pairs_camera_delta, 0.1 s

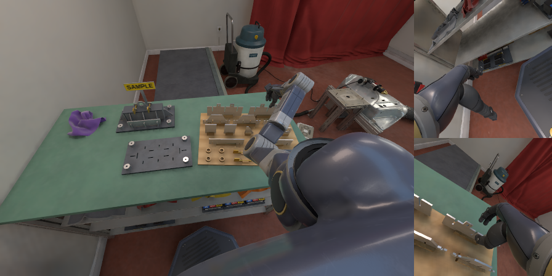R 336 -191 803, 0 52 85, 1 -85 52, 32, tips 15 23 124, 24 71 125, 6 71 125, -10 40 66, -21 39 60. L -268 717 687, 0 61 79, 47 70 -54, 96, tips 15 12 123, 21 -106 124, 4 -106 125, -13 -107 122, -28 -104 102. Base. Head -28 52. Camera 1504, 0 -61 -79

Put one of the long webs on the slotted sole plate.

R: position x=+5 y=+5 z=+15 rotation rx=+0.2 ry=+0.5 rz=+0.1 grip=+1 thumb thumb_x=+0 thumb_y=-1 thumb_z=+0 index index_x=+0 index_y=+0 index_z=+0 middle middle_x=+0 middle_y=+0 middle_z=+0 ring ring_x=+0 ring_y=+0 ring_z=+0 little little_x=+0 little_y=+0 little_z=+0 | L: position x=+0 y=+0 z=+0 rotation rx=+0.1 ry=+0.0 rz=+0.0 | base forward=+0 left=+0 turn_left=+0.0 | head pan=+0.1 tilt=+0.0
